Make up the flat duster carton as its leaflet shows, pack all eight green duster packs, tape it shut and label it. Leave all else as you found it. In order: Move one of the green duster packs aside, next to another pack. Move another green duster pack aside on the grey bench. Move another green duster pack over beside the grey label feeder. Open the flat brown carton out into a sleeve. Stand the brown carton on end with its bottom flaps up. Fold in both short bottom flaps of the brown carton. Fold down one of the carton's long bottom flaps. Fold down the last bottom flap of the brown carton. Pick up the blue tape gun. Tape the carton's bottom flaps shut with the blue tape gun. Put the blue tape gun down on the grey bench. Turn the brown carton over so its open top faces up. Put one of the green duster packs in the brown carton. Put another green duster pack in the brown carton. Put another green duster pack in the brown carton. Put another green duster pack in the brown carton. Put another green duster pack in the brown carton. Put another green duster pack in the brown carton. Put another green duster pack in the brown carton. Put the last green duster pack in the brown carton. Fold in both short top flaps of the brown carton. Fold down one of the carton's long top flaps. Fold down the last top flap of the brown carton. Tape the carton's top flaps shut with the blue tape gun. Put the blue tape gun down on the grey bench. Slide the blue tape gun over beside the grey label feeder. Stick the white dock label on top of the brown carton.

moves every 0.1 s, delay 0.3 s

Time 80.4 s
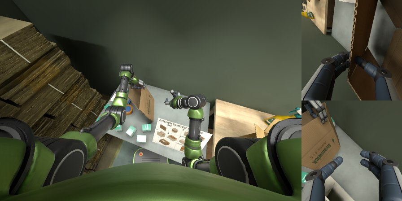C561 R537654344489567573585468542040t500471646i512528646m488528647e555656237 L486681387570571497429570503000t500514643i512498645m488498646e451636302 E500560

L545521498t500495499i500510495m500510495
L533517498t500499500i500504498m500504498
Lt500501500i500501499m500500499
Lt500504501i500501499m500500499
Lt500506501i500500499m500499499
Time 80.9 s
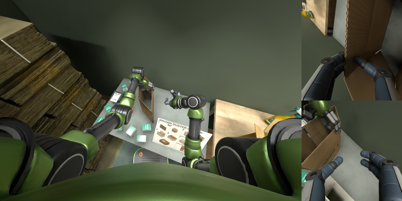C561 R537654345489567573585468542040t500471646i512528646m488528647e555656238 L506688386570571497429570503000t500513643i512496647m488497646e459634303 E500560

L500503499t500506501i500499499m500498500
Lt500512502i500487499m500486500
Lt500513502i500485499m500484499
Lt500513502i500486499m500487499
Lt500510501i500495500m500495500
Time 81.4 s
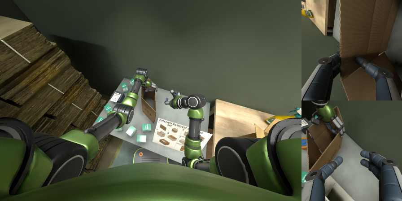C561 R537654344489567573585468542040t500471646i512528646m488528647e555656237 L511690386570571497429570503007t500517643i512492647m488492647e461634303 E500560

Lt500506501i500500501m500500501
Lt500498501i500502501
Lt500492500
Lt500490500
Lt500491500
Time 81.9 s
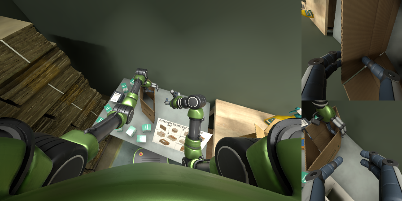C561 R537654344489567573585468542040t500471646i512528646m488528647e555656237 L511690386571571497429571503037t500533645i512478646m488479646e461634303 E500560

Lt500492499
L500496498t500500499i500494500m500494500
L500483498t500506499i500492500m500492500
L500468499t500508500i500493500m500493500
L500456499t500507500
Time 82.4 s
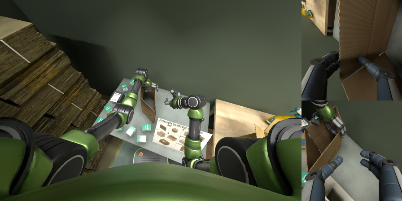C561 R537654344489567573585468542040t500471646i512528646m488528647e555656237 L511691386571571497429571503026t500523646i512480647m488480647e461634303 E500560

L499453499
L499464498
Lt500499500
hold
Lt500498500
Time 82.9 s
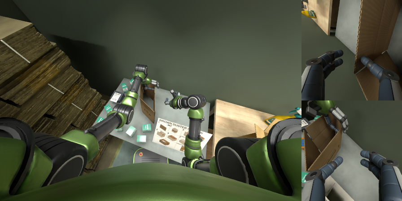C561 R537654344489567573585468542040t500471646i512528646m488528647e555656237 L511679386571571498429571503041t500531645i512472647m488472647e461634303 E500560

hold
hold
L500499497492493494500t500498500i500502500m500502500
L499498495484485488500t500496499i500504499m500504499
L499495498476475483500t500498500i500502500m500502500
L499491502471468481500t500496499i500504499m500504499
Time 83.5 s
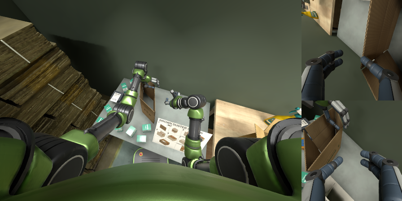C561 R537654344489567573585468542040t500471646i512528646m488528647e555656237 L511674385571571497429571503040t500529645i512472647m488472647e461633303 E500560

L499487510468462482500t500501500i500499500m500499500
L498485515467459484500i500499500m500499500
L496484520466457487500t500502501
L495485523465457490500
L493487525464457493500
